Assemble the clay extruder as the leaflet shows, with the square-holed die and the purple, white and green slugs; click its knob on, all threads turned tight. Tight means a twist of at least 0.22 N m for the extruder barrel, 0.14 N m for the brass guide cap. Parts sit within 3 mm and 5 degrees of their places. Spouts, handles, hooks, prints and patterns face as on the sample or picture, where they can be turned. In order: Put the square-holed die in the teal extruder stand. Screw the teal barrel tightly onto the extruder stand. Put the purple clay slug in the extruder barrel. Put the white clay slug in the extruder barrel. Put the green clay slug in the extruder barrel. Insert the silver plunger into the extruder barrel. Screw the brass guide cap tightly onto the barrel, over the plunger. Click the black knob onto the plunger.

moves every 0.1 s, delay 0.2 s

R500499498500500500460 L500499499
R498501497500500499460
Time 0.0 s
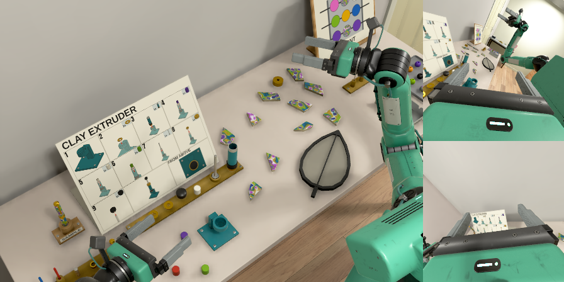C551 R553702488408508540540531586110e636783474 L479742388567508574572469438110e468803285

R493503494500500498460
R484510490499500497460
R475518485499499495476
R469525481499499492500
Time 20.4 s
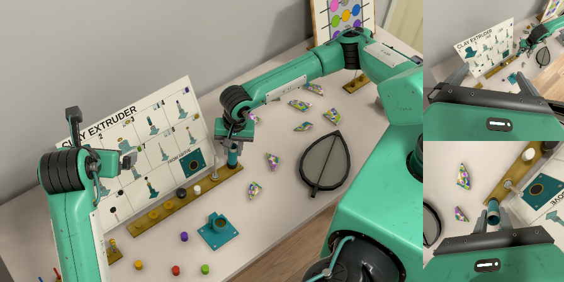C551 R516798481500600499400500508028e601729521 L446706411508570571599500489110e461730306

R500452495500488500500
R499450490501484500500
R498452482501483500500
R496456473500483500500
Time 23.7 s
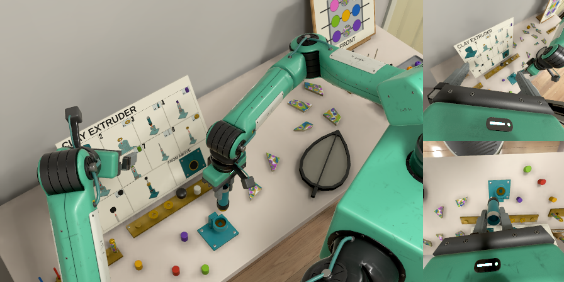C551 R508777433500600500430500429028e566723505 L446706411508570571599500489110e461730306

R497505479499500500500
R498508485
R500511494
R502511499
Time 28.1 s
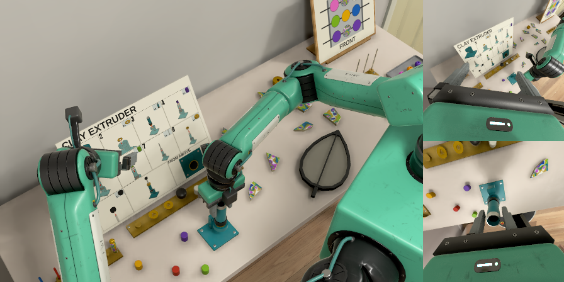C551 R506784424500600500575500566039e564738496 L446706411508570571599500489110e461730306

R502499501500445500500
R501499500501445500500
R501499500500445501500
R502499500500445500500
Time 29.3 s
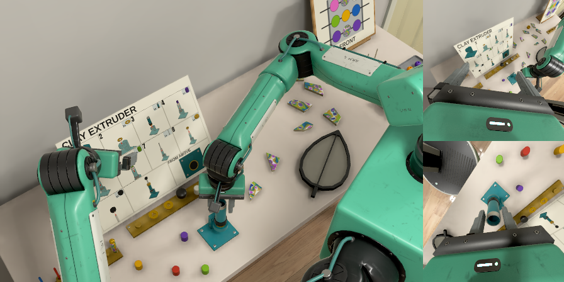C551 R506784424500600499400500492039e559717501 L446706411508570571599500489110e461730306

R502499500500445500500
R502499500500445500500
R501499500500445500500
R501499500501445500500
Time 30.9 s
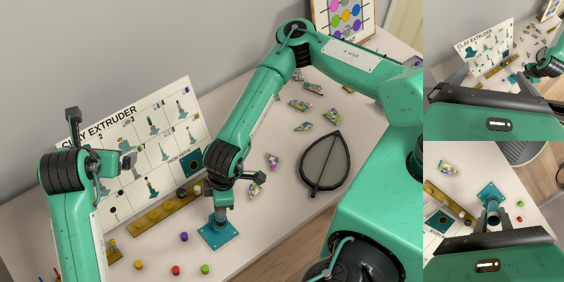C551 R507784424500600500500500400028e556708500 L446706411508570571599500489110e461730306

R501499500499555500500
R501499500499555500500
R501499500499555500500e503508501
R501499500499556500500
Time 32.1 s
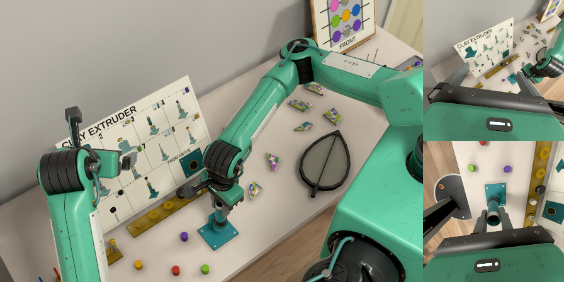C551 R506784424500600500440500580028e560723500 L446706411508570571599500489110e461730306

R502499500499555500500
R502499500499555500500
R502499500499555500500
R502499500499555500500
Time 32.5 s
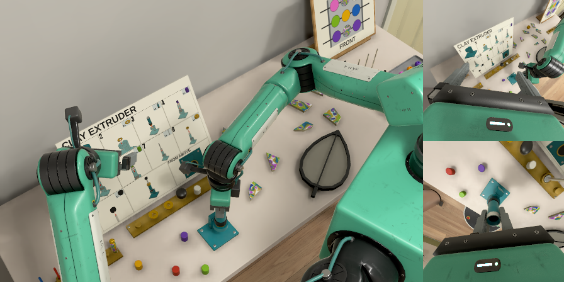C551 R506784424500600500520500598028e562729499 L446706411508570571599500489110e461730306

R502499500499555500500
R502499500499556500500
R502499500499555500500
R501499500499555500500
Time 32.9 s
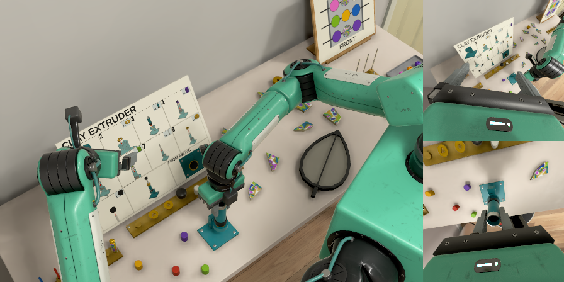C551 R507784424500600501580499560028e564737496 L446706411508570571599500489110e461730306

R501499500499552500500
R501499500499532501500
R501499500499511501500
hold
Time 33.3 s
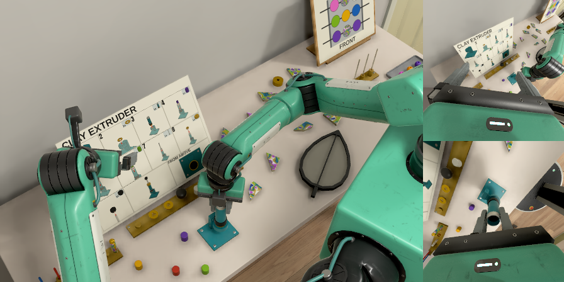C551 R507784424501600501597499477028e566745493 L446706411508570571599500489110e461730306

hold
R501499500499493501511
R501499500499483501500
R501499500500467501500
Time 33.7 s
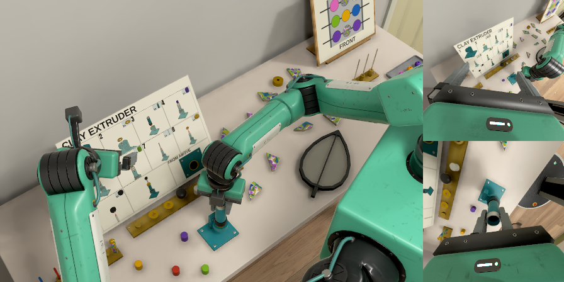C551 R507784424501600500597499475028e566746492 L446706411508570571599500489110e461730306

R502500500500452500500
R502499500500446500500
R501499500500446500500
R501499500500445501500
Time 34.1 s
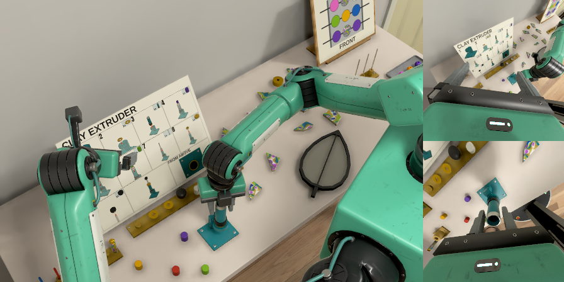C551 R507784424501600500595499530039e565741495 L446706411508570571599500489110e461730306

R501499501500445501500
R502499501500445500500
R502499500500445500500
R501499500500444500500
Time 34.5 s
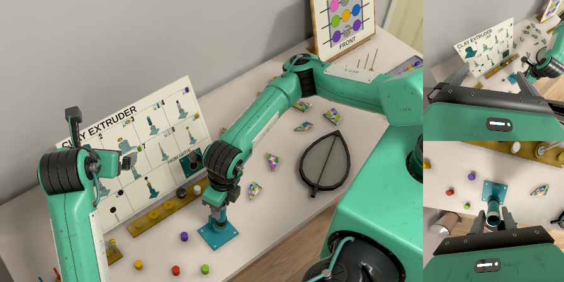C551 R507784424500600500542500591039e563733498 L446706411508570571599500489110e461730306

R501499500500445501500
R501499500500445501500
R501499500501445501500
R502499500501445500500
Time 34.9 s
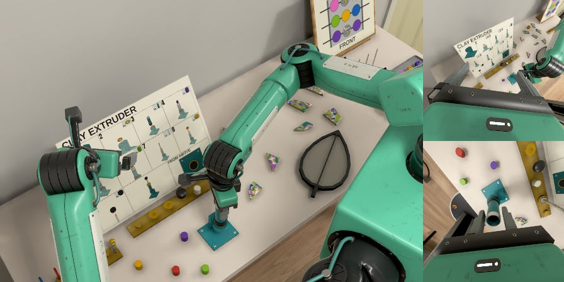C551 R507784424500600500461500592039e561726500 L446706411508570571599500489110e461730306

R502499500500445500500
R501499500500445500500
R501499500500445500500
R501499500500445500500
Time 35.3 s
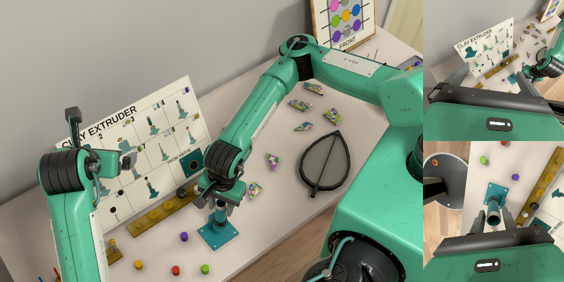C551 R507784424500600500406500533039e559720500 L446706411508570571599500489110e461730306

R502499500500445500500
R502499501500445501500
R501499500500445501500
R501499500501445500500
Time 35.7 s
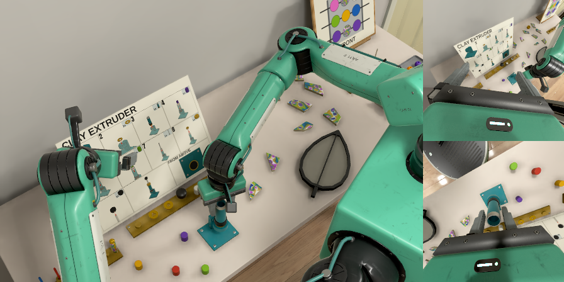C551 R507784424500600499412500452039e558715501 L446706411508570571599500489110e461730306

R501499500501444500500
R502499500500444500500
R502499500500445500500
R502499500500445501500
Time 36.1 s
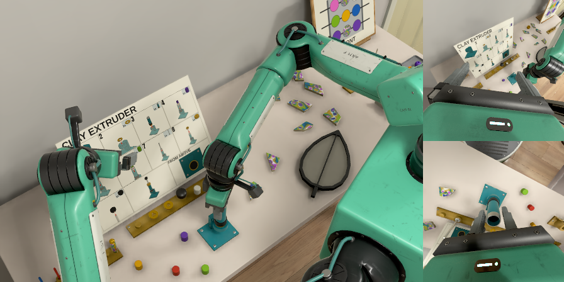C551 R507784424500600500477500403039e556710500 L446706411508570571599500489110e461730306

R501499500500449501500
R501499500500468500500
R501499500500490500461
R501499501500505500500
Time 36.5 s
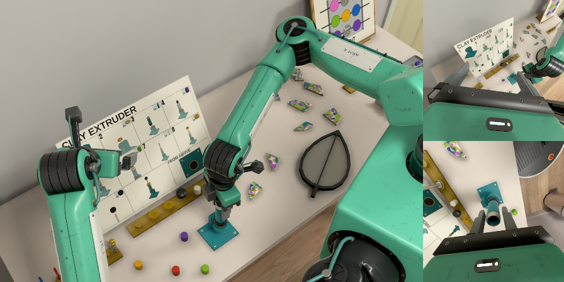C551 R507784424500600499550499414039e556706500 L446706411508570571599500489110e461730306

R502499500500516500500
R502499500500533500500
R502499500500548500500
R502499500500554500500
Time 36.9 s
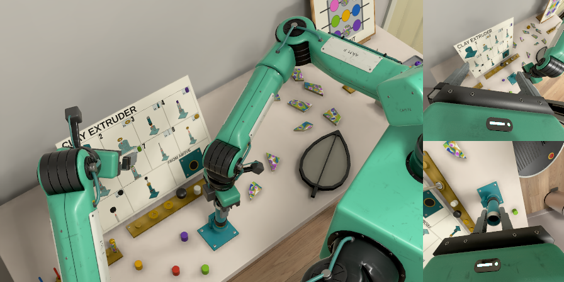C551 R506784424500600499538499408028e556706500 L446706411508570571599500489110e461730306

R502499500499555500500
R502499500499555500500e503509501
R502499500499555500500
R502499500499555500500
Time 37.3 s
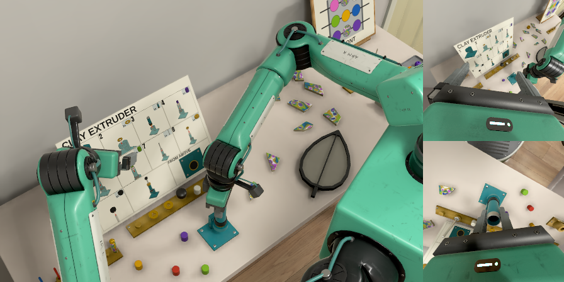C551 R506784424500600500459500409028e556710500 L446706411508570571599500489110e461730306

R502499500498555500500
R502499500498555500500
R501499500499556500500
R501499500499556501500
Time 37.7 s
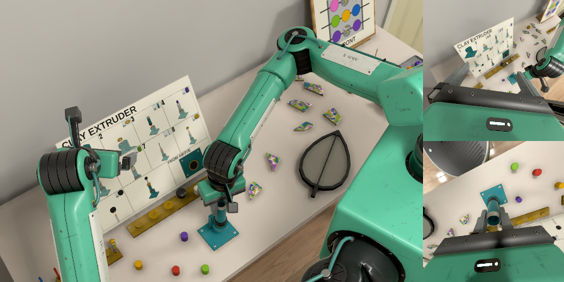C551 R507784424500600500409500459028e558714500 L446706411508570571599500489110e461730306

R501499500499555501500
R501499500499555501500e504511500
R501499500499555501500
R501499500499555501500
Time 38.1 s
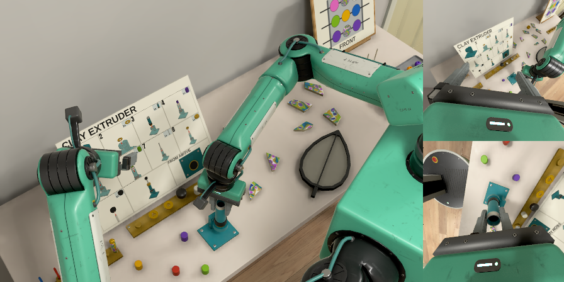C551 R507784424500600500413500549028e559720500 L446706411508570571599500489110e461730306

R501499500499555501500
R501499500499556500500
R501499500499555500500
R501499500499555500500
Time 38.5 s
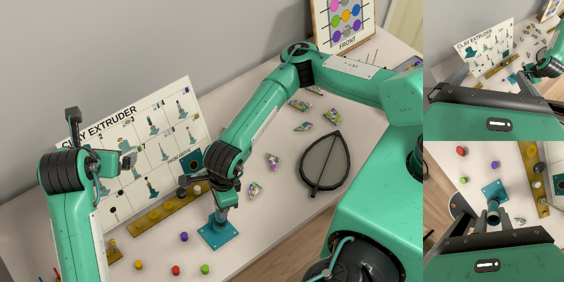C551 R507784424500600500478500598028e561726499 L446706411508570571599500489110e461730306

R501499500499556500500
R501499500499555500500
R501499500499555500500
R501499501499555500500
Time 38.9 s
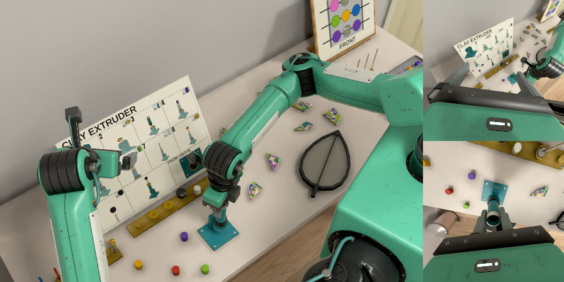C551 R507784424500600501558499582028e563733498 L446706411508570571599500489110e461730306

R501499501499555500500
R501499501499556500500
R501499501499552501500
R501499501499532501500
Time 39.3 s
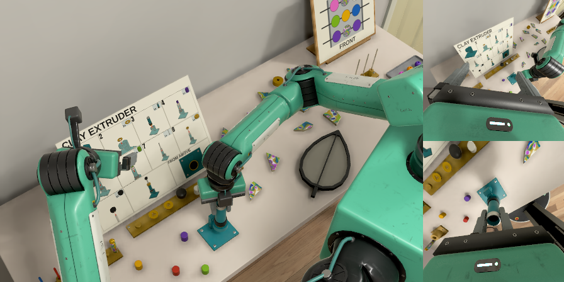C551 R507784424501600500599499513028e565741495 L446706411508570571599500489110e461730306

hold
R501499501500502500500
hold
hold
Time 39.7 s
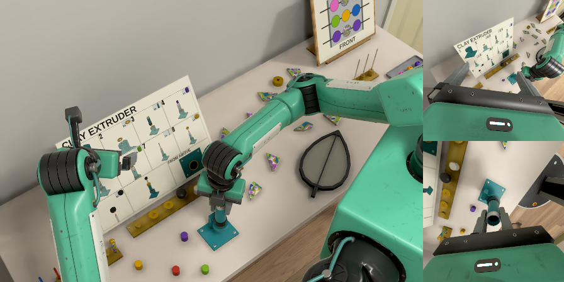C551 R507784424501600500596499474028e567746493 L446706411508570571599500489110e461730306

R501499500500500500500
hold
hold
hold
R501499500500500500500
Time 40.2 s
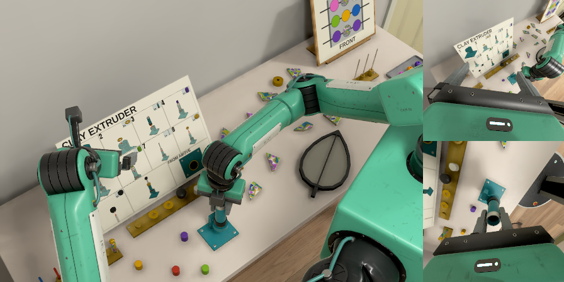C551 R507784424501600500596499472028e567746492 L446706411508570571599500489110e461730306

hold
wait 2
R501499500500498500511
R501499500500491500500
R502499501500481500500
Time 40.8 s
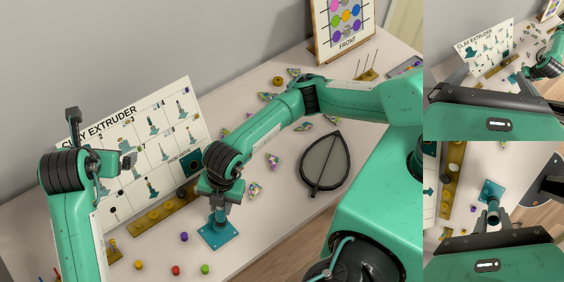C551 R507784424501600500596499472028e567746492 L446706411508570571599500489110e461730306

R502499501500466500500
R502499500500452501500
R502499500500446501500
R502500500500445500500
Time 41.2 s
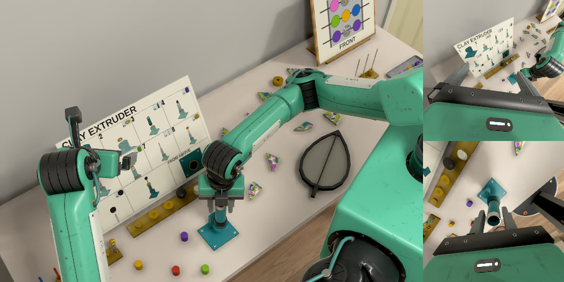C551 R506784424501600500600499510039e566743494 L446706411508570571599500489110e461730306

R501499500500445500500
R501499500500445500500
R501499500500444500500
R501499500500445501500
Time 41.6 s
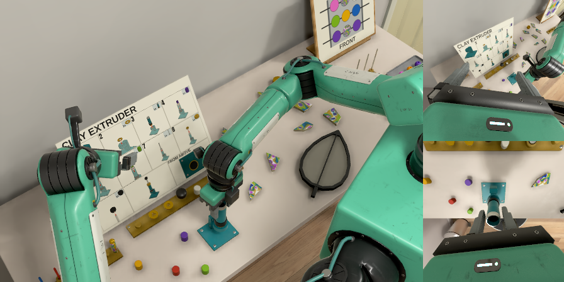C551 R507784424500600500568500574039e564735497 L446706411508570571599500489110e461730306

R501499500500445501500
R502499500501445501500
R502499500500445500500
R501499500500445500500
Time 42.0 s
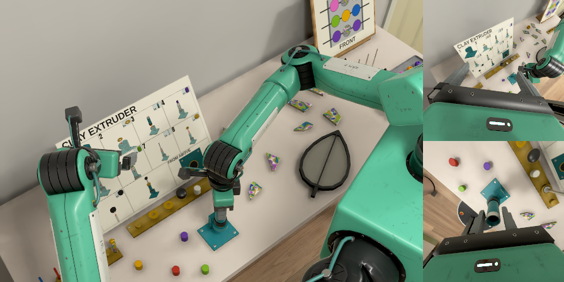C551 R506784424500600500480500598039e561728499 L446706411508570571599500489110e461730306

R501499501500445500500
R502499500500444500500
R501499500500445501500
R501499500500445501500
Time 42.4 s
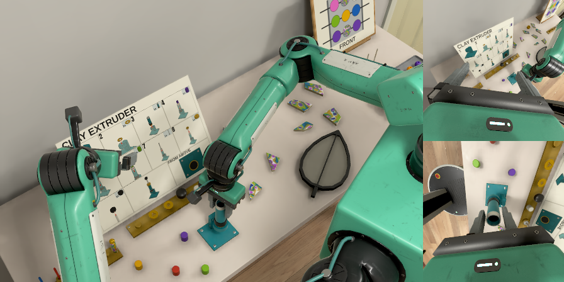C551 R507784424500600500414500552039e560721500 L446706411508570571599500489110e461730306

R501499500500445501500
R502499500501445500500
R502499500501445500500
R501499500500445500500
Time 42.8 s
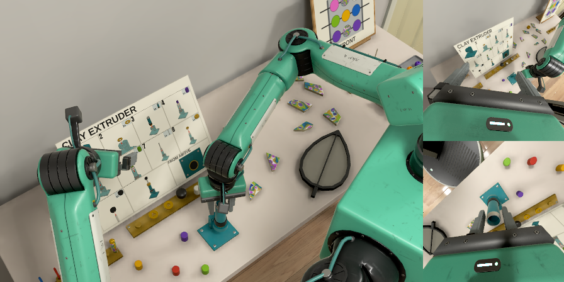C551 R507784424500600499402499481039e558716501 L446706411508570571599500489110e461730306

R501499500500445500500
R502499500500444500500
R502499500500445501500
R501499500500445501500
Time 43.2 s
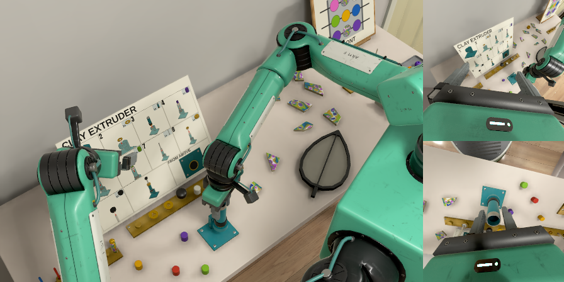C551 R507784424500600499457499410039e557711500 L446706411508570571599500489110e461730306

R502500500501445500500
R501499500501448500500
R501499500500468500500
R501499501500489500461
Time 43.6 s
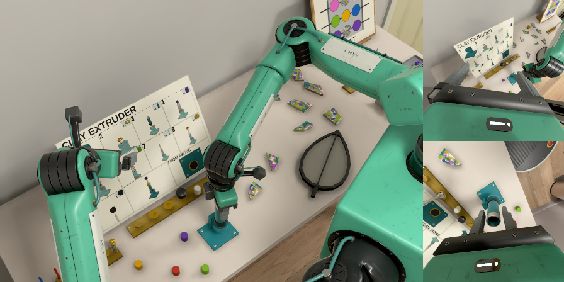C551 R507784424501600500537499407039e556707500 L446706411508570571599500489110e461730306

R502499501500501500500
R502499500500509500500
R502499500500527500500
R502499500500545500500
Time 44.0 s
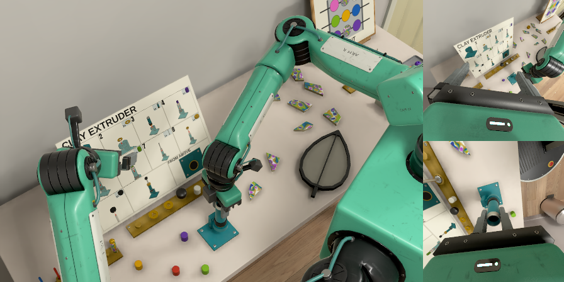C551 R507784424501600500552499414028e555705500 L446706411508570571599500489110e461730306

R502499500499553500500
R502499500499554500500
R502499500499555500500
R502499500499555500500
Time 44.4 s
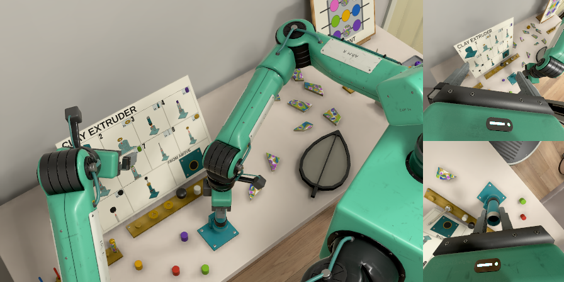C551 R506784424500600500488500401028e556708500 L446706411508570571599500489110e461730306

R502499500499555500500
R502499500499554500500
R502499500499554500500
R502499500499555500500e504510501
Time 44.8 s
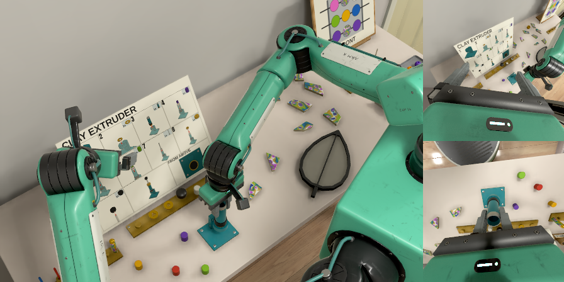C551 R507784424500600500425500434028e557713500 L446706411508570571599500489110e461730306

R501499500499555501500
R501499500499555501500
R501499500499555501500
R501499500499554501500
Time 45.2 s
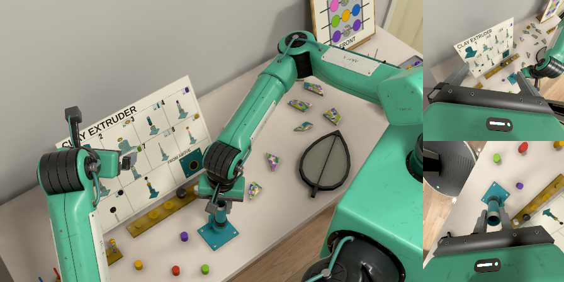C551 R507785424500600500402500520028e558717500 L446706411508570571599500489110e462729306

R501499500499554501500
R501499500499553501500
R501499500499546501500
R501499500499536501500
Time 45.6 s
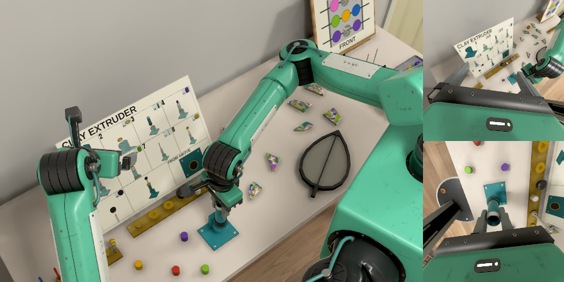C551 R507785424501600501448500585028e560723499 L446706411508570571599500489110e462729306

R501499501499526501500
R501499501499519501500
R501499501500512501500
hold
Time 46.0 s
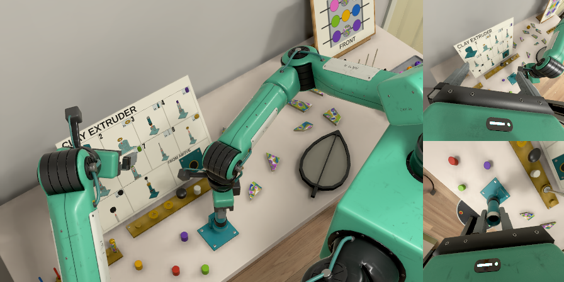C551 R507785424501600500490500599028e561728499 L446706411508570571599500489110e462729306

hold
R501499501500501500513
hold
R502499500
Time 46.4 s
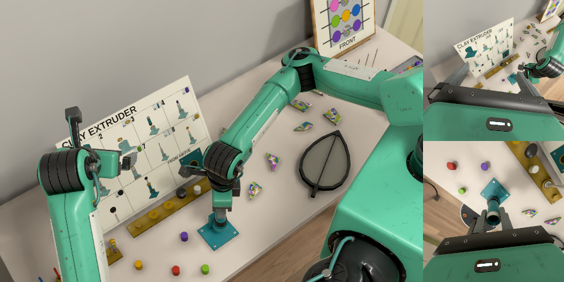C551 R507785424500600500499500600030e562729499 L446706411508570571599500489110e462729306

hold
hold
hold
hold
R501494500 L505503501500499500460
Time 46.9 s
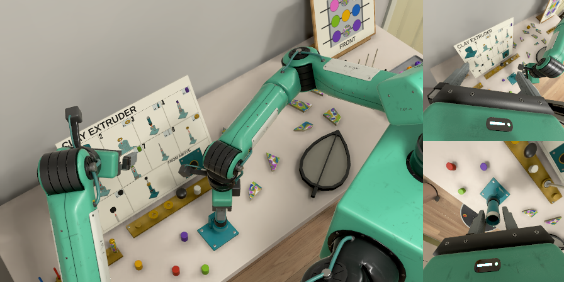C551 R507784424500600500500500600041e562729499 L446706411508570571599500489110e462729306

R501486500 L508510502499499500460
R501474500500500501500 L512521503499498500460
R502465502500499502500 L516532504500498500460
R507461509500497506500 L518540505500497501466
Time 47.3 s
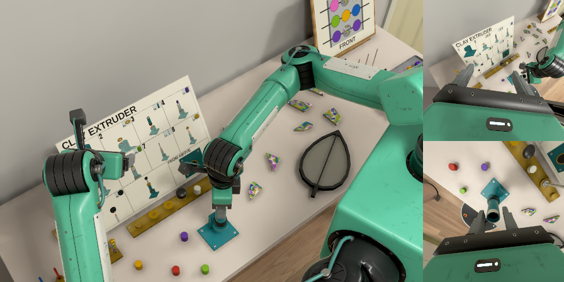C551 R507781424500600500500500600041e561728499 L447710412507571570600500491078e462730305

R513462518500496509500 L519544505499496501500
R518467527499495512500 L521546506499497500500
R522472534499495513500e544483535 L521546506499497500500
R526477537499495512500 L520546505499496500500
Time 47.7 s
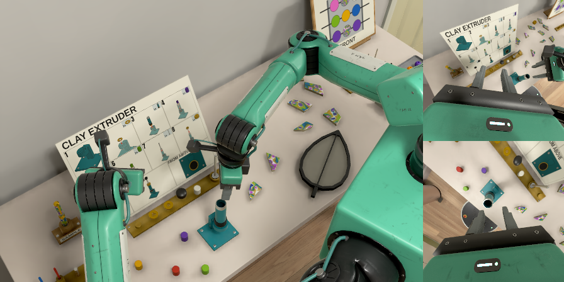C551 R509766428492600500497500600041e565720505 L454726414504571570600500495036e467738299

R527481538499494512500 L519547505499497500500
R527484539499494513500 L519547505500497500500
R527485539499495513500 L519547504499497500500e519524496
R528487539498495512500 L519547504499496500500
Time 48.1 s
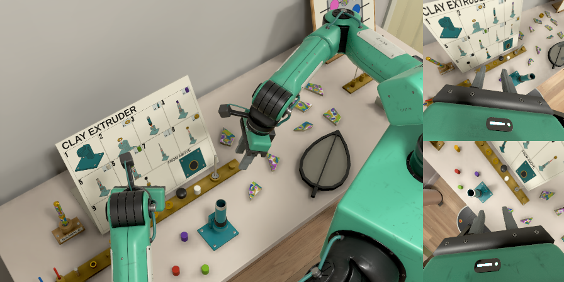C551 R520755446470595496487500599041e588714520 L463749417500572569600500500036e474748295

R528489540498494512500 L519548505499496500500
R528491540498494512500 L519547505499497501500
R528493540497495512500 L519547504499497501500
R528495539497495512500 L518547504500496500500
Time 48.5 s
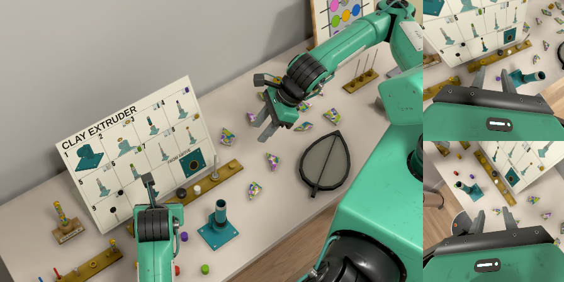C551 R532750463453588490479500598041e623712528 L471770419497572569600500505036e483758293

R528498539497495512500 L517547503500496500500
R526501535497495511500 L517543503499497500500
R522504530497496510500 L514537502499497500500
R514506521498497507500 L509527501
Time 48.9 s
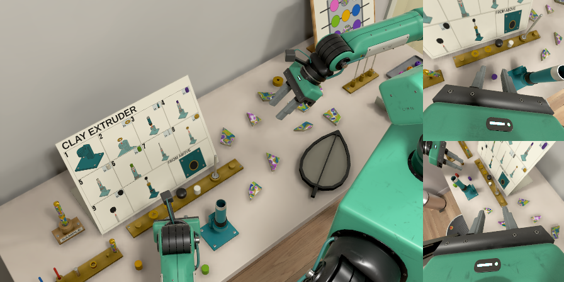C551 R544748481439577482471500596041e661705523 L478791421493573568599500510036e492767292

R508506512499498504500 L505516500
R503504504500499502500 L502507500
hold
hold
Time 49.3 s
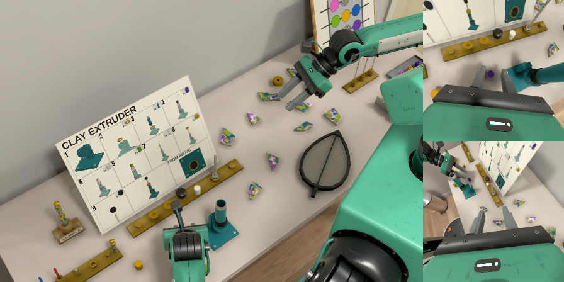C551 R550751489433571477468500595041e677698516 L482801422492573567599500512036e499772293

hold
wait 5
R500499497 L499500498
L499500497
R500499498
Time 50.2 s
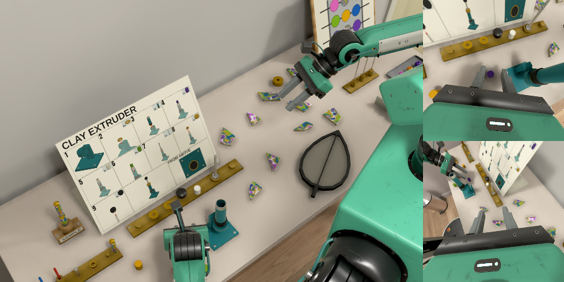C551 R550751489433571477467500595041e678698515 L482801422492573567599500512036e499772293

hold
hold
R500499499 L499502502
L497506504500499500500
L498513503
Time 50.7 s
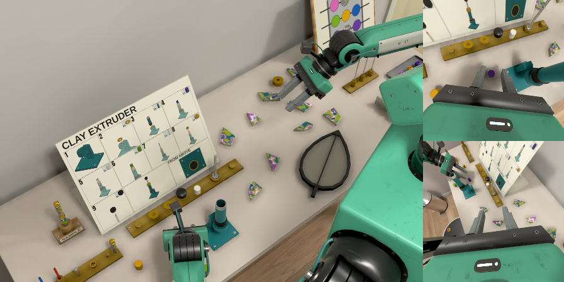C551 R550751488433571477467500595041e677698515 L482802422492573568599500512036e499772293

L500519501
L500517499
L500510499
L500505499
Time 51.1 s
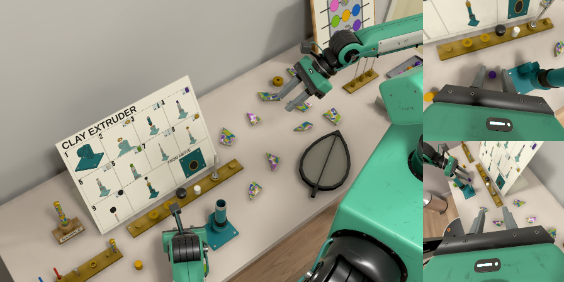C551 R549751489433571477467500595041e677699515 L481807423491573567599500513036e500774294

hold
hold
hold
L500499498500500500481
